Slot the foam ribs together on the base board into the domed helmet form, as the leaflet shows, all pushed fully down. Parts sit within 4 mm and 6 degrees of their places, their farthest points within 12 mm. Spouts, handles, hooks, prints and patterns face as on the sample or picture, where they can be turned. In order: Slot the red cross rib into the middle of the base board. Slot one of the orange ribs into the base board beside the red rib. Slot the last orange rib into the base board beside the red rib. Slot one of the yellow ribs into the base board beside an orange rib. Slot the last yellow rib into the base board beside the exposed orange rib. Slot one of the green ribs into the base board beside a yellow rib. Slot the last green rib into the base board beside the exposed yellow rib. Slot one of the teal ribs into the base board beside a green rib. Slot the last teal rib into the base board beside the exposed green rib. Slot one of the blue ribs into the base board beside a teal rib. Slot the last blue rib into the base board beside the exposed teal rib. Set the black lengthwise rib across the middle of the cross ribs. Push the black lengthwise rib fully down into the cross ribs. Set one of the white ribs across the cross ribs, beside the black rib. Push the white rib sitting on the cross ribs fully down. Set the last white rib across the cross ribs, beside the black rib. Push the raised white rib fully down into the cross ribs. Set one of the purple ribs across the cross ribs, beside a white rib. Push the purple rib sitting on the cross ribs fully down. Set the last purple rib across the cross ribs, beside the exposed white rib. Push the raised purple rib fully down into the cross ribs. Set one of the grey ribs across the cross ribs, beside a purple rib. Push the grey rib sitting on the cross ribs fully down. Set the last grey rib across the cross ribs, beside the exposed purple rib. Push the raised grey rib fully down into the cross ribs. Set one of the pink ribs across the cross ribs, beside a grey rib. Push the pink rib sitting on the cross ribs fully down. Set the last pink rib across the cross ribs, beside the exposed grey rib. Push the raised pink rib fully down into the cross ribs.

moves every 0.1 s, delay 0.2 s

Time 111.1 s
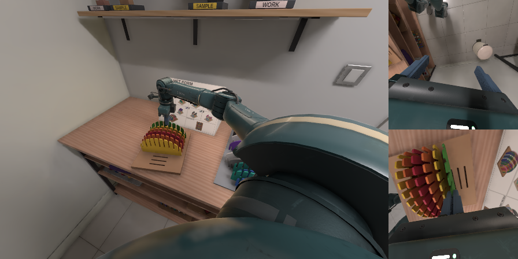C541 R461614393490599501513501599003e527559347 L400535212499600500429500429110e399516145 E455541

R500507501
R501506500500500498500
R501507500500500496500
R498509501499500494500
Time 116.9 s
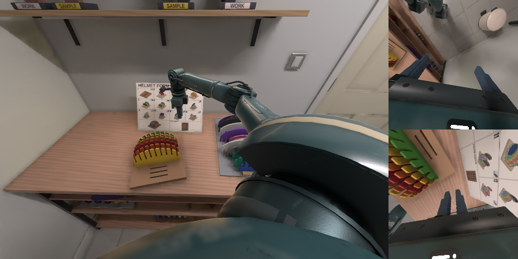C541 R486605398499600501511499599013e545554348 L400535212499600500429500429110e399516145 E455541

R555500510500499500500
R555500509500499500500
R555499510500499500500
R556499510
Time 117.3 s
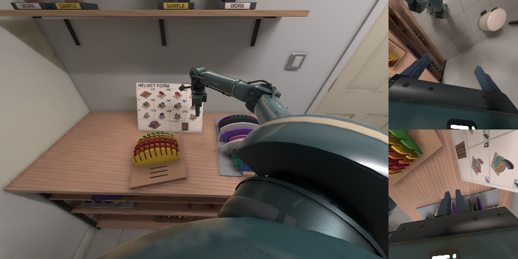C541 R509605403499600500509500600013e561552345 L400535212499600500429500429110e399516145 E455541

R555499510500499499500
R554499509500498499500
R554499509
R555499510500499500500
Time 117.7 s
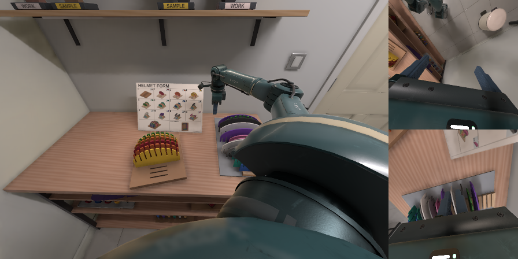C541 R532605407500600500507500600013e572550341 L400535212499600500429500429110e399516145 E455541

R555500510499499500500
R553500509499498499500
R549501508
R537505506
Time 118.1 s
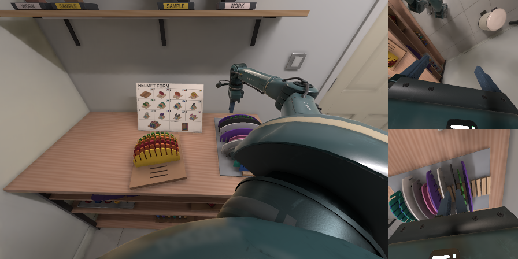C541 R556605412499600500506501600013e576548339 L400535212499600500429500429110e399516145 E455541

R524510504
R512510502
R504506501
R501503500
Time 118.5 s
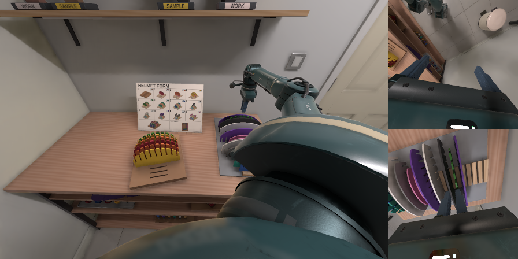C541 R570608414500600500504500600013e575549339 L400535212499600500429500429110e399516145 E455541

R500502500
hold
hold
hold
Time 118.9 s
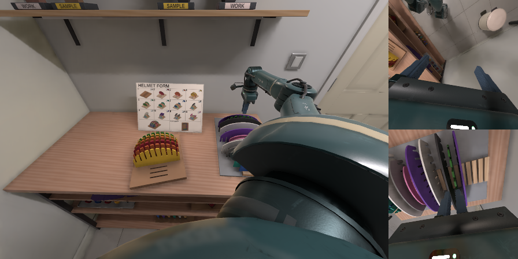C541 R570609414500600500505500600013e575549339 L400535212499600500429499429110e399516145 E455541

R500505502
R500509504500500501500
R500512505500499501500
R500512504
R500513502
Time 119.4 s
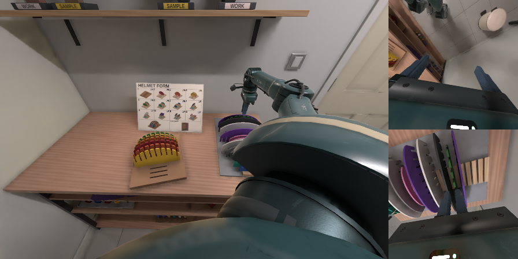C541 R570613416499600500504500600013e572551341 L400535212499600500429499429110e399516145 E455541

R500513501
R500513500
R500512500
R500509500
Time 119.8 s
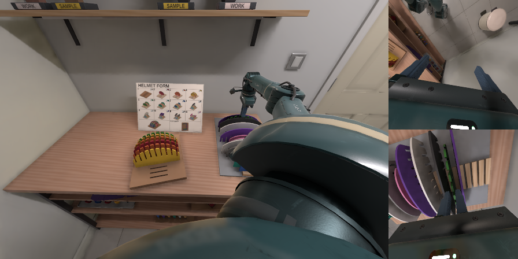C541 R570618416499600500504500600013e569553342 L400535212499600500429499429110e399516145 E455541

R500506500
R500504500
hold
hold
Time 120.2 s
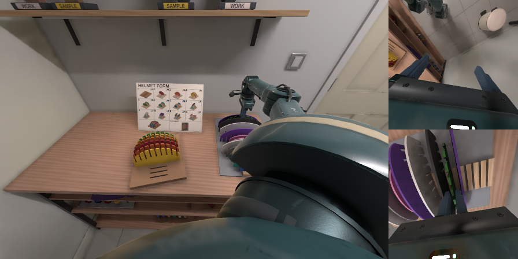C541 R570621416499600500504500600013e568555342 L400535212499600500429499429110e399516145 E455541

R500500500500500500487
hold
hold
hold
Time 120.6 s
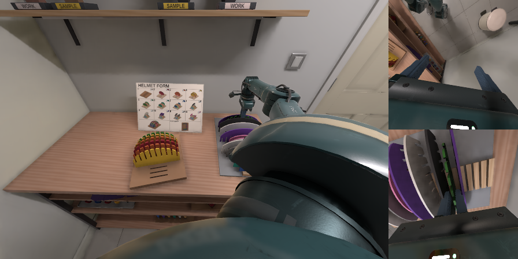C541 R570621416499600500504500600005e568555342 L400535212499600500429499429110e399516145 E455541

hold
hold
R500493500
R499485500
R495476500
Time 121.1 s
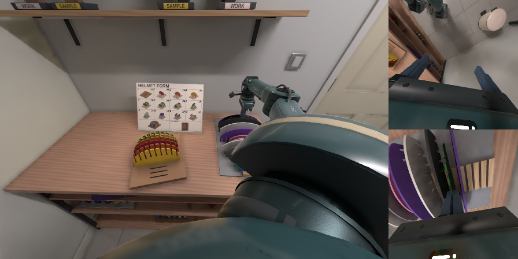C541 R570621416499600500504500600003e569554342 L400535212499600500429499429110e399516145 E455541

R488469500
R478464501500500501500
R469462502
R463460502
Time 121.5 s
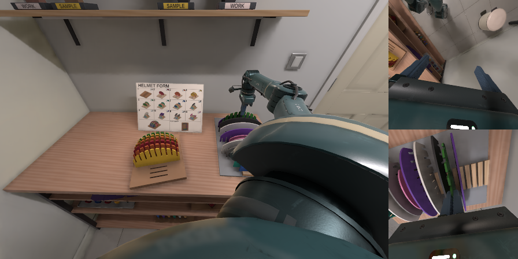C541 R567610416499600500504500600004e571550341 L400535212499600500429499429110e399516145 E455541

R462461501
R461464495
R459469488
R460479477500499501500
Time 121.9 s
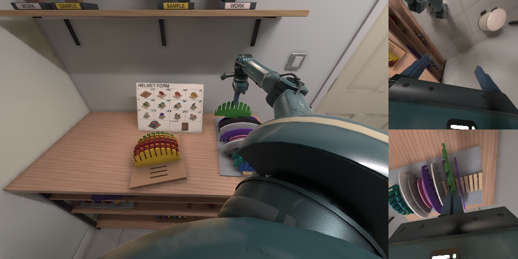C541 R549591416499600500504500600003e568546343 L400535212499600500429499429110e399516145 E455541

R461489467499497502500
R463497460499496502500
R464500459499495502500
R463501458499495502500
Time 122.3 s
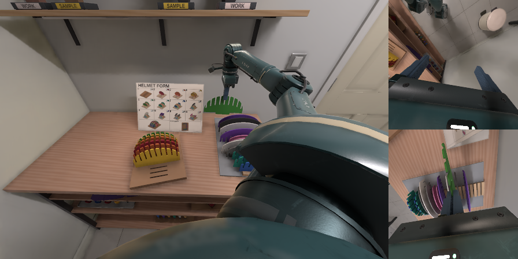C541 R535585405498600500501500600003e574545340 L400535212499600500429499429110e399516145 E455541

R463501458499495502500
R464501458499496502500
R464501458499496502500
R463501458499495502500e498498502
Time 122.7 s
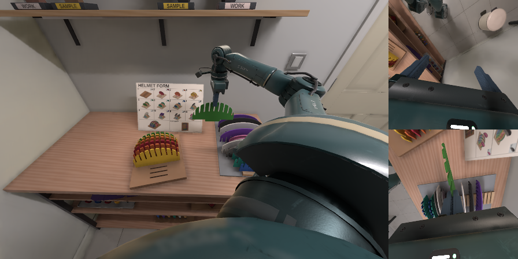C541 R518585385496600500493500600003e578545338 L400535212499600500429499429110e399516145 E455541

R462501457499495503500
R463500458500496502500
R464501458500496502500
R463501458499495502500
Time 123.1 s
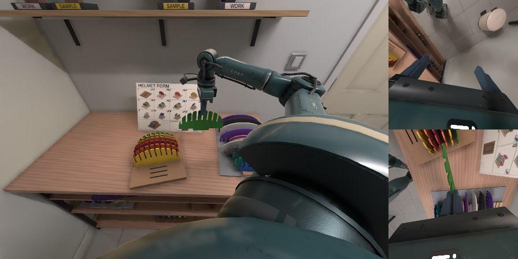C541 R505585369494600499487500599003e575545339 L400535212499600500429499429110e399516145 E455541

R463501458499495502500
R462503459499496501500
R461506463500496501500
R459515472
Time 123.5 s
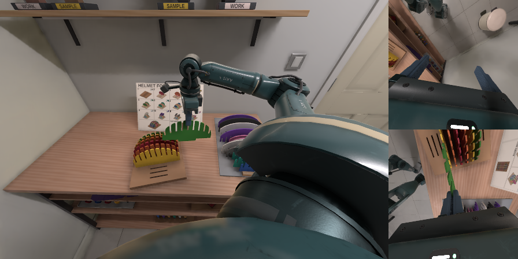C541 R489585351492600499481500598003e565548344 L400535212499600500429499429110e399516145 E455541

R458525483
R459533493
R460536499e466514503
R467534502
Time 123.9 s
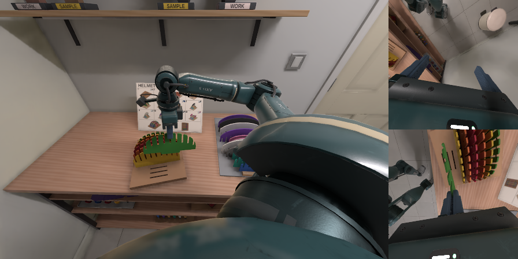C541 R472593340492600498478500598003e549555347 L400535212499600500429499429110e399516145 E455541

R474531502
R485525502
R494519501
R499511501
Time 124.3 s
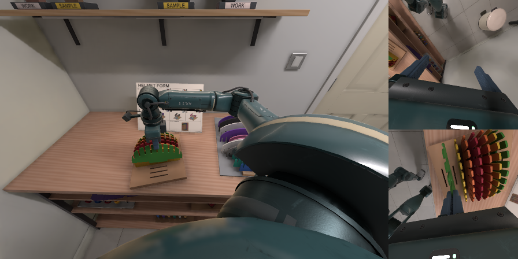C541 R459607340492600498478500598003e539560347 L400535212499600500429500429110e399516145 E455541

R500506501
hold
R500501500
hold
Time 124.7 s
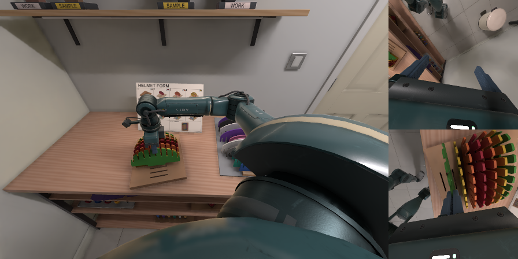C541 R458611341491600498478500598003e538561347 L400535212499600500429499429110e399516145 E455541

hold
R500504501
R500508502
R500511503499499500500
R501512503
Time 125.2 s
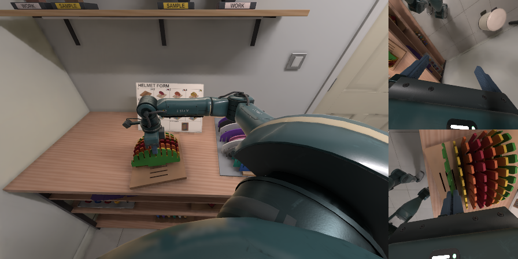C541 R458613341491600498478500598003e539562347 L400535212499600500429499429110e399516145 E455541

R501510502
R500508501
R501507500501500499500
R501507500501500497500
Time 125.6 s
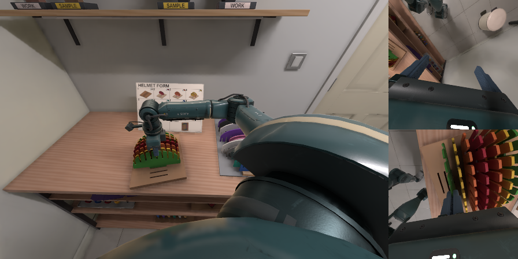C541 R458617342491600497478501597003e539563346 L400535212499600500429499429110e399516145 E455541

R498508499501500494500
R495509499501500493500
R496511499501500495500
R498512499501500497500
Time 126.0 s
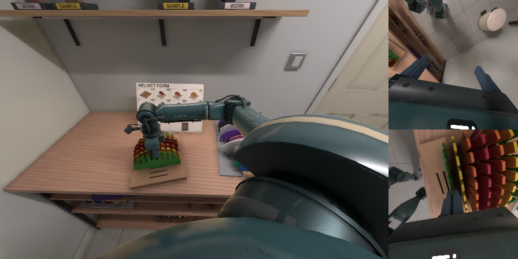C541 R457619342497600499477500597003e534564346 L400535212499600500429499429110e399516145 E455541

R500510499
hold
hold
R500505500
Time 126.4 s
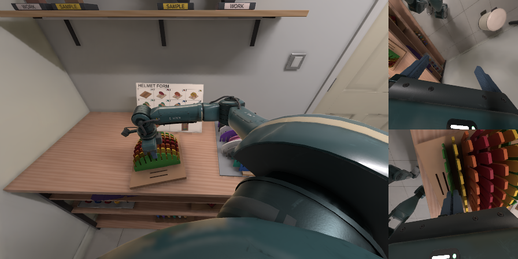C541 R456620342499600500477500597003e532564346 L400535212499600500429500429110e399516146 E455541

R500501500500500500510
hold
R500499500
hold
R500499500
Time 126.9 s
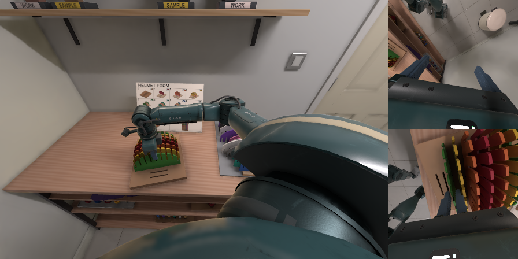C541 R456620341499600500477500597013e532564346 L400535212499600500429500429110e399516145 E455541

hold
hold
R500492500
R500483500
R503471500
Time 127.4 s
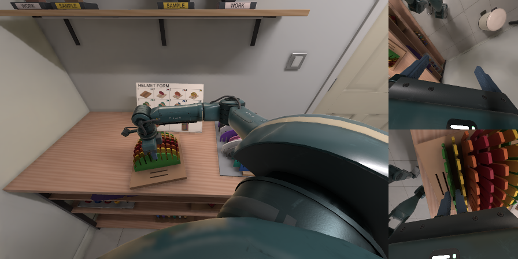C541 R456618341499600500477500597013e532564346 L400535212499600500429499429110e399516145 E455541

R510466500
R527475500500501500500
R545489501500503500500
R555497501499504500500
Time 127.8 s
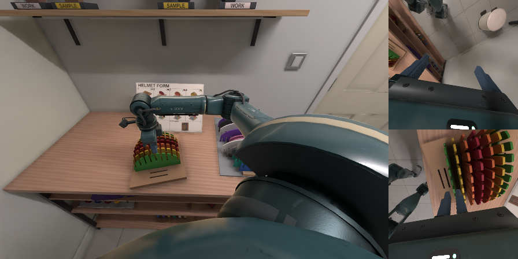C541 R462607341499600501478499597013e538559348 L400535212499600500429500429110e399516145 E455541

R557500501499504500500
R556501500500504500500
R556500500500504500500
R557499501499504500500
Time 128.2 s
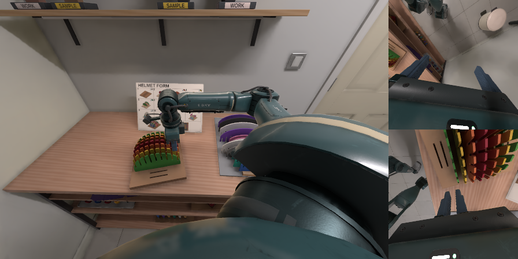C541 R485607342499600501484499599013e562555344 L400535212499600500429500429110e399516145 E455541

R556500501499504499500
R556500501500504499500
R556500501500504500500
R557500501500504500500
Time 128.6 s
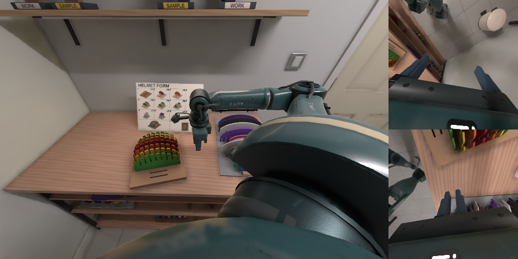C541 R509607342499600500490500599013e585545333 L400535212499600500429500429110e399516145 E455541

R557500501500504499500
R556499500499504499500e532471456
R557499501500504500500e527474453
R557500501500504500500
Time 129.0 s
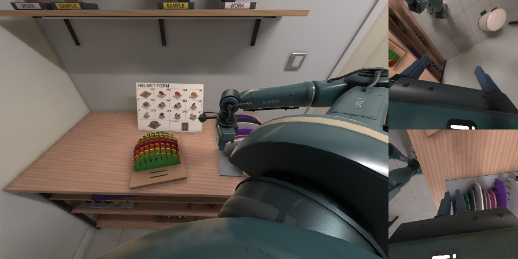C541 R533607343499600500496500600013e601532315 L400535212499600500429499429110e399516145 E455541

R557500500500504499500
R555501500500504499500
R551504500500503500500
R536512500
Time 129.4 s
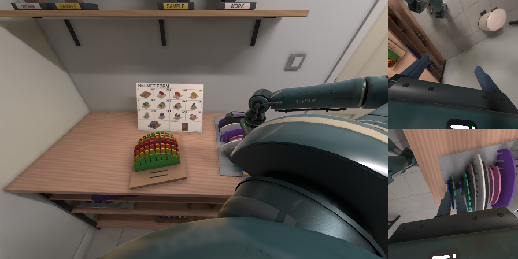C541 R560608343499600500502500600013e609522296 L400535212499600500429500429110e399516145 E455541

R521518500
R508516501e501505502
R502509500
R500504500
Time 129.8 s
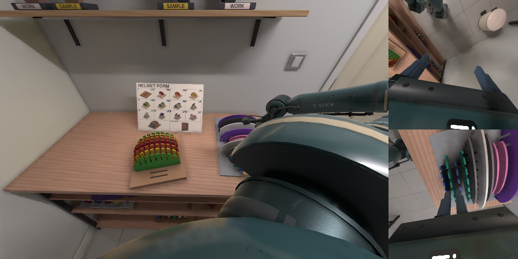C541 R567614343498600500503500600013e610521292 L400535212499600500429500429110e399516145 E455541

R500502500
hold
hold
hold
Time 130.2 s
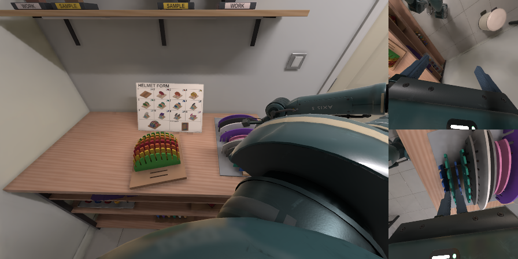C541 R568615343498600500503500600013e610522292 L400535212499600500429499429110e399516145 E455541

R498504499499501499500
R497509497
R498512498
R500512499
R500513500
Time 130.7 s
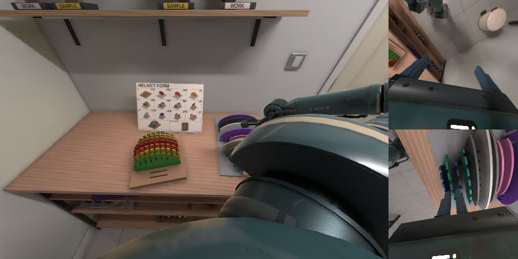C541 R567617343499600499504501600013e609522295 L400535212499600500429499429110e399516145 E455541

R501513500
R500510500
R500507499
R500504500
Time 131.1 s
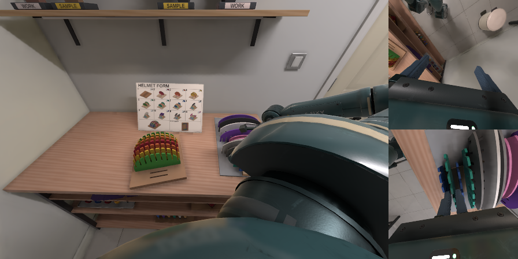C541 R567623343499600499504501600013e608523298 L400535212499600500429499429110e399516145 E455541

R500502500
hold
R500500500
R500500500500501500487
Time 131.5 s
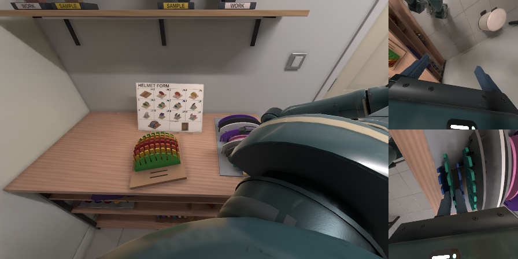C541 R567624342499600499504501600013e608524298 L400535212499600500429499429110e399516145 E455541

hold
R500500500500500500500
hold
hold
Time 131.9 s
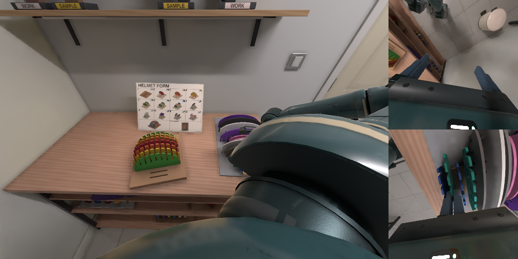C541 R567624343499600499505501600003e608524298 L400535212499600500429500429110e399516145 E455541

hold
R500493500
R499485500
R495476501
R488469501e503498490
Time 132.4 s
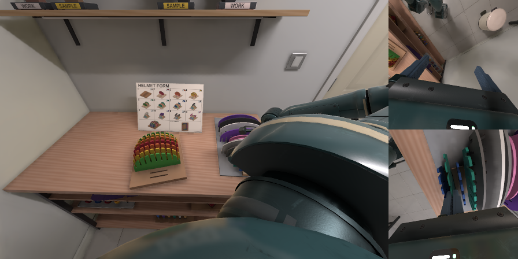C541 R567621343499600499505501600003e609523297 L400535212499600500429499429110e399516145 E455541

R478464502
R469462502
R464461502
R462461502
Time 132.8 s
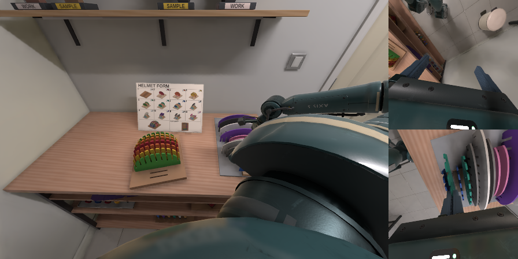C541 R560609343499600499504501600003e609522295 L400535212499600500429499429110e399516145 E455541

R459465501500501501500
R455470500500500501500e490518532
R450480497499497502500
R447490496499494502500
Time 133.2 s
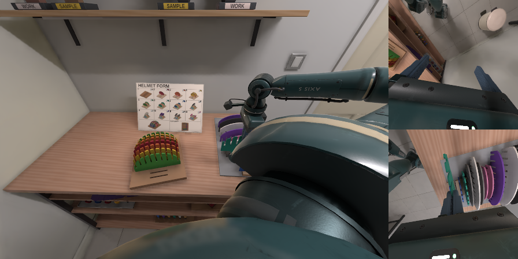C541 R544593343499600500505500600003e606527305 L400535212499600500429499429110e399516145 E455541

R444496494499493503500
R443499493500493503500
R445501493500493503500
R445501492499492503500
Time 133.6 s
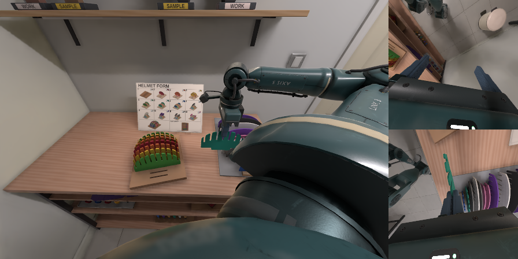C541 R522588341497600498496501600003e594537324 L400535212499600500429499429110e399516145 E455541

R444501492499492503500
R444502493500493503500
R446506493500493503500
R448511494500494502500e449517519
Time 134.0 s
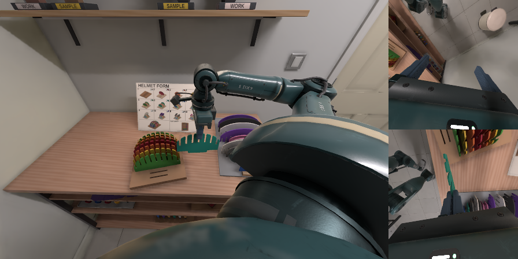C541 R498588338493600497485502599003e573550340 L400535212499600500429499429110e399516145 E455541

R451520496e454517513
R455529499500499501500
R460536500
R465538502
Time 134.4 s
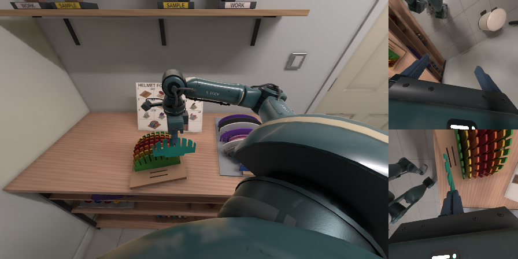C541 R477594336492600497478502598003e553558346 L400535212499600500429499429110e399516145 E455541

R471536502
R477532502
R487526501
R495520500501500500500
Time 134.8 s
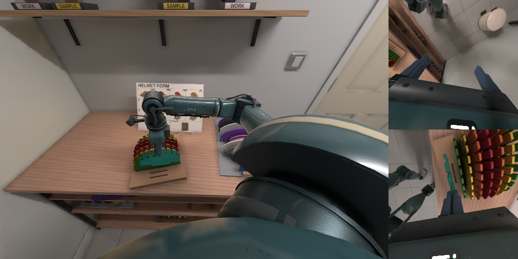C541 R462609336491600496478502598003e541566345 L400535212499600500429499429110e399516145 E455541

R499512500
R500506500
R500502500
hold
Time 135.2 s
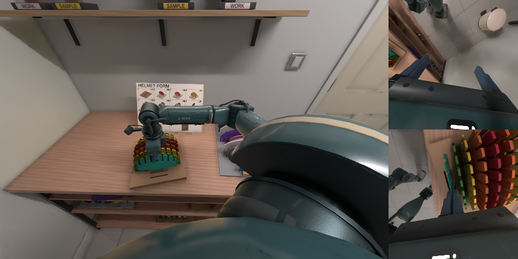C541 R459617336491600497478501598003e540568345 L400535212499600500429499429110e399516145 E455541

hold
hold
R499504500500499501500
R499507500
R499508501
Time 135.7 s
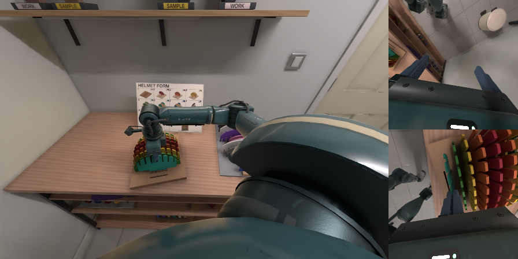C541 R459617336491600497478501598003e540568345 L400535212499600500429499429110e399516145 E455541

R500508500
R501507500501500499500
R501507500501500497500
R498508500501500494500
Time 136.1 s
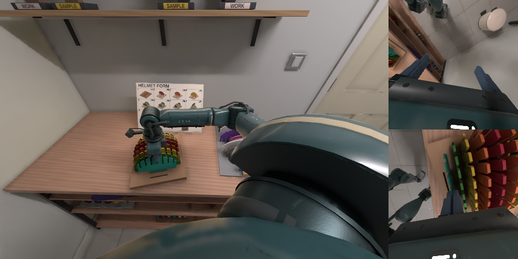C541 R459620336490599497477501597003e540570344 L400535212499600500429500429110e399516145 E455541

R496509500501500493500
R496511499501500495500
R498511499501500497500
R500509500
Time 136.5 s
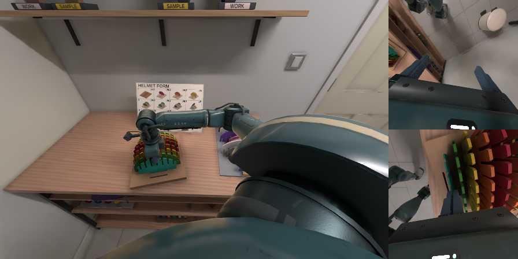C541 R458623336497600498477501597003e534570344 L400535212499600500429499429110e399516145 E455541

R501508500
hold
hold
R501505500
R500501501500500500510
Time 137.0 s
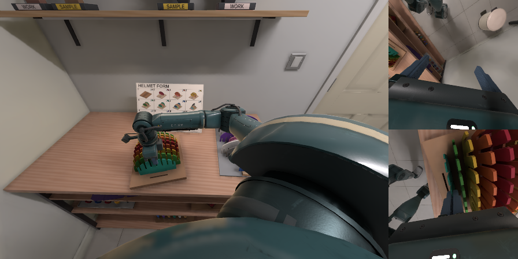C541 R457623336499600499477501597003e533571344 L400535212499600500429500429110e399516146 E455541

hold
hold
hold
R500499499
hold
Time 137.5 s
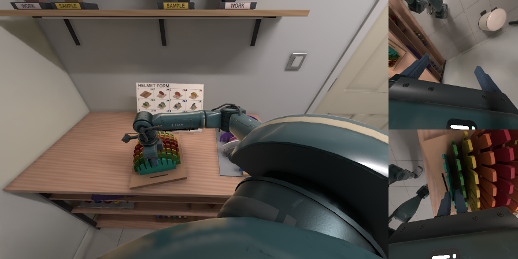C541 R457624336499600499477501597013e534571344 L400535212499600500429500429110e399516145 E455541

hold
hold
R500493500
R500485500
